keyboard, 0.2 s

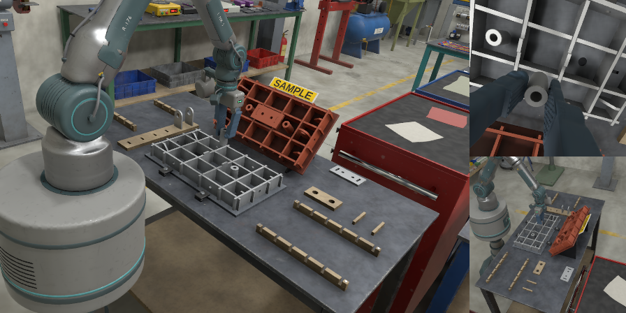R 24 565 1167, 1 100 0, -73 0 68, 25. Base. Camera 692, 6 49 87, 99 -12 0

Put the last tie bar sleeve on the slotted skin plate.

> a44 f3 w16 x25
